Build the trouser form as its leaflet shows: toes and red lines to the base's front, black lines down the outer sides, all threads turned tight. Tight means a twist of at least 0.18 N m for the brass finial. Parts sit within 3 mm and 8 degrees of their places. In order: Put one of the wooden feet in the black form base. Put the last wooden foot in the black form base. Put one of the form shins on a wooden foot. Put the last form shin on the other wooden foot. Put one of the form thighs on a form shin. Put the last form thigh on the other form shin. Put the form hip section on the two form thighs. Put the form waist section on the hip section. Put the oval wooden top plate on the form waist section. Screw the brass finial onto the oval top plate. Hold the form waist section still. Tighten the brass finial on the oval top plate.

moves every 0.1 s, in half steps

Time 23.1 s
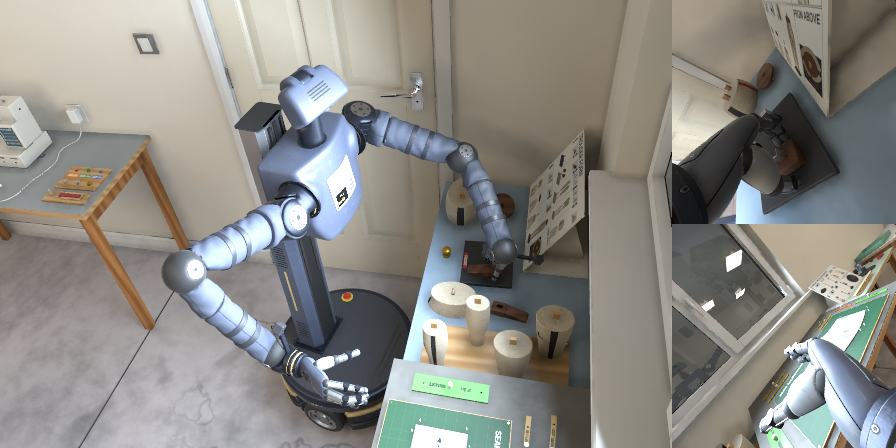C542 R470791442599509512513488402096t515488623i521606624m504606625r487607622l472604602e383724470 L573862571481598506477501403054t515488625i524419625m506419626r490459561l478460555e554779611

L502498501r500499503l500500503
Lt500499500r500500502l500500502
Lt500499500r500501503
hold
Ll501500501
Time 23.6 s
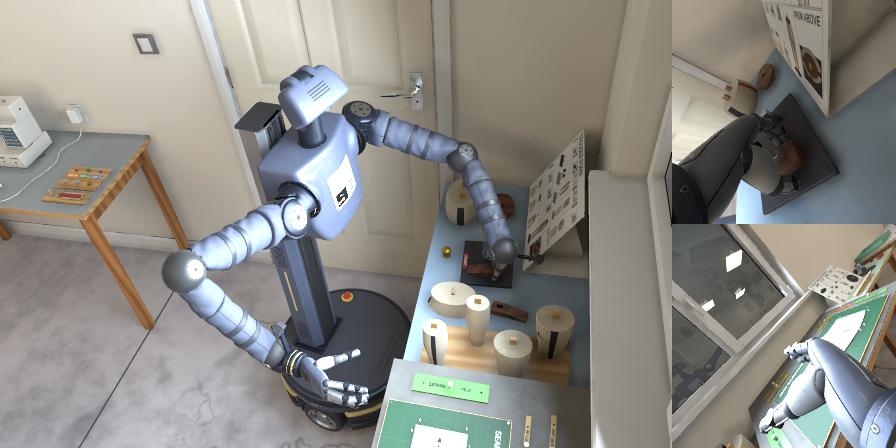C542 R470791442599509512513488402096t515488623i521606624m504606625r487607622l472604602e383724470 L573861571481598506477501403054t515488625i523419625m506419626r490460566l478460558e554778611

L500492500
L503480499l500501501
L508462497e510474503
L513444493e512464504
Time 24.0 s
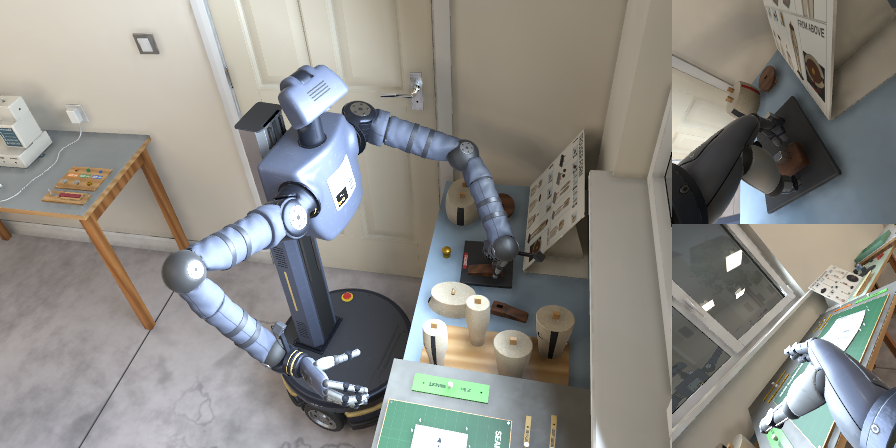C542 R470791442599509512513488402096t515488623i521606624m504606625r487607622l472604602e383724470 L574857571481598505477501403054t515488625i523419625m506419626r490460566l478461560e555776612

L520434483500510500500t500501500i500499500m500499500e511458492
L528436467499530497500
L534442455498548495500
L536452446496560494500
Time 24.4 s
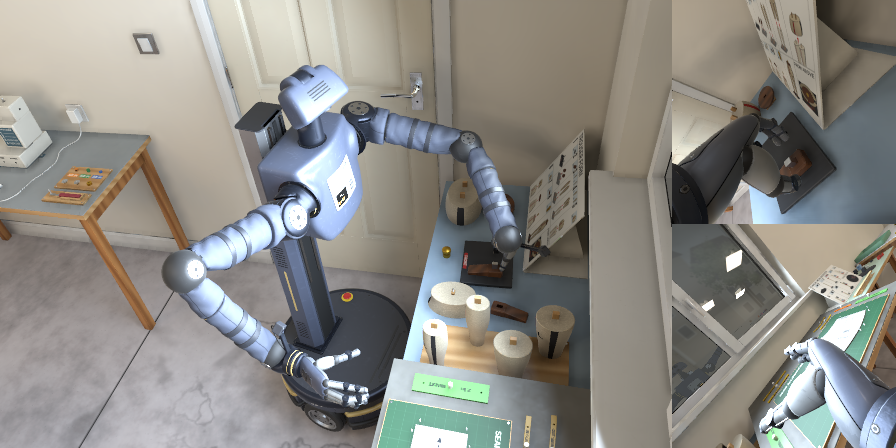C542 R470791442599509512513488402096t515488623i521606624m504606625r487607622l472604602e383724470 L580844565485598508459501409055t515488625i523418625m506418626r490460566l478461560e556767609

L535468448496566494500
L531484451496568494500
L528498454494566495500e503478499
L527510455494566495500
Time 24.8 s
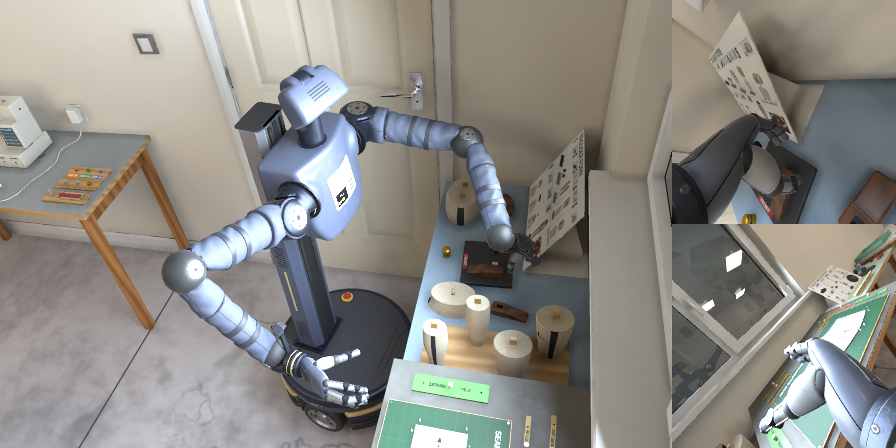C542 R470791442599509512513488402096t515488623i521606624m504606625r487607622l472604602e383724470 L587840554493599511421501439055t515488625i523418625m506418626r490460566l478461560e557761607

L526520453491566495500
L526530453490566497500
L525538454492566498500e503512513
L526544453492566498500e500512509
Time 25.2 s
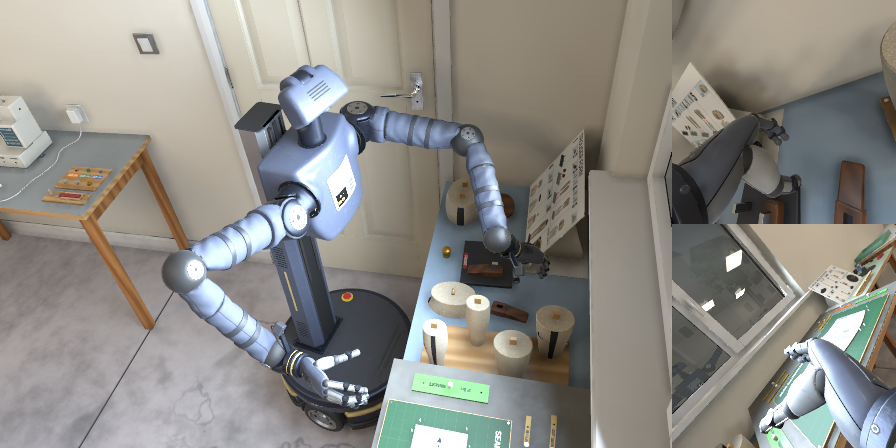C542 R470791442599510512513488402096t515488623i521606624m504606625r487607622l472604602e383724470 L593845544499600507401501483056t515488625i523418625m506418626r490460566l478461560e557762609

L524546452491566500500e499518511
L523544455490568502500e500522513
L518540464490568502500e502522519
L517528471490566502500e503516517
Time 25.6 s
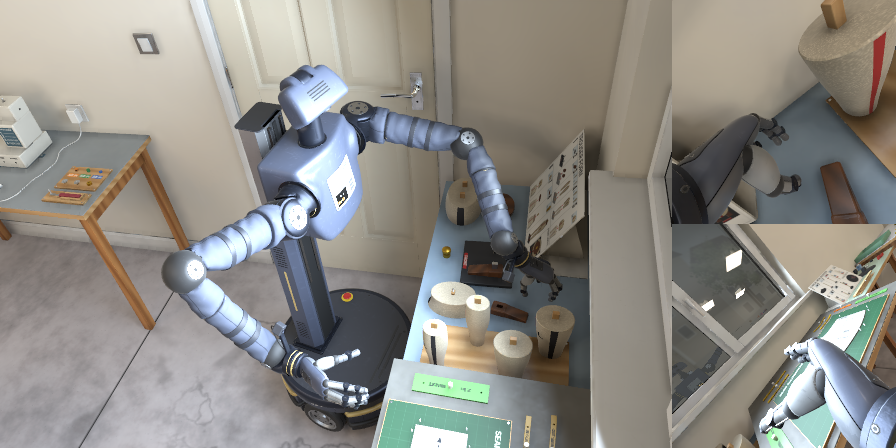C542 R470791442599509512513488402096t515488623i521606624m504606625r487607622l472604602e383724470 L597854534501600502405500532056t515488625i523418625m506418626r490460566l478461560e557766610

L509518478491564504500e504510520
L505508485493562505500e504502520
L502502492493558505500e504498513
L502492496494550504500
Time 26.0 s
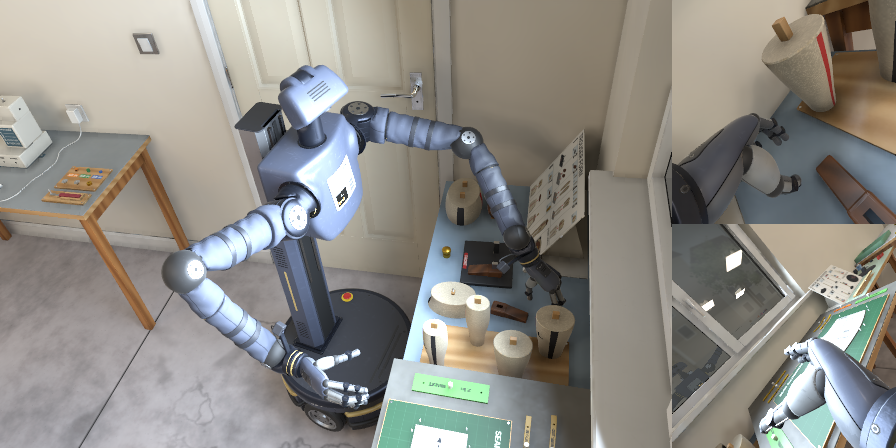C542 R470791442599510512513488402096t515488623i521606624m504606625r487607622l472604602e383724470 L598856530497600498430499571056t515488625i523418625m506418626r490460566l478461560e558767613

L500486500494544504500
L494484504496544504500
L490480506497548505500e495546536
L487476509497554505500e489558530
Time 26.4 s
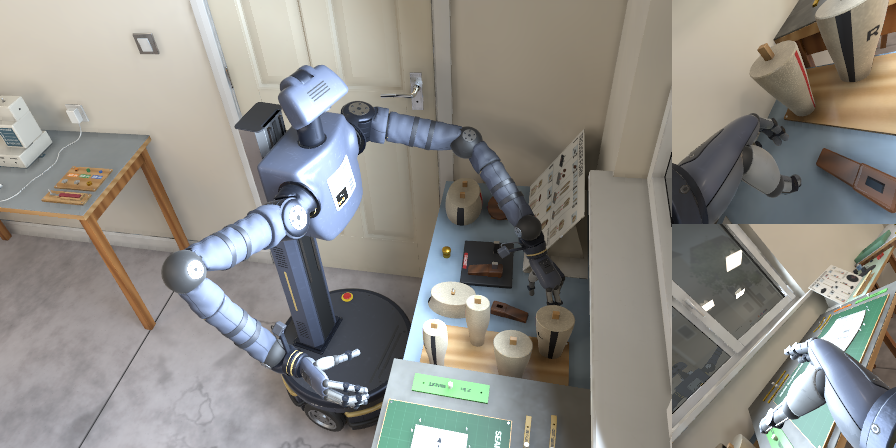C542 R470791442599509512513488402096t515488623i521606624m504606625r487607622l472604602e383724470 L597852530493600497456500590056t515488625i523418625m506418626r490460566l478461560e558772618

L479476514497558505500
L468480515497564505500
L456486511499566506500
R500500500 L442494509501568507500
